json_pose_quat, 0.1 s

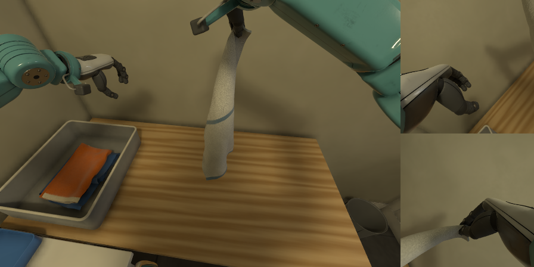R 549 -30 652, 53 -22 -82, 84 28 47, 0, tips 16 38 125, 22 51 126, 5 50 126. L 535 293 492, 36 -9 -93, -90 21 -37, 40, tips 15 -19 124, 21 -74 125, 4 -75 125. Base. Head 6 46. Camera 103 8 768, 69 7 -72, 10 -99 0
{"right": {"position": [0.549, -0.030, 0.652], "rotation": [0.290, 0.595, 0.745, 0.082], "gripper": 0.000, "thumb": [0.016, 0.038, 0.125], "index": [0.022, 0.051, 0.126], "middle": [0.005, 0.050, 0.126]}, "left": {"position": [0.535, 0.293, 0.492], "rotation": [0.118, -0.611, 0.768, -0.150], "gripper": 0.040, "thumb": [0.015, -0.019, 0.124], "index": [0.021, -0.074, 0.125], "middle": [0.004, -0.075, 0.125]}, "base": [0.000, 0.000, 0.000], "head": [0.101, 0.800]}

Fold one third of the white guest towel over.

{"right": {"thumb": [0.019, 0.071, 0.111], "index": [0.019, 0.030, 0.116], "middle": [0.005, 0.041, 0.120]}, "head": [0.100, 0.799]}
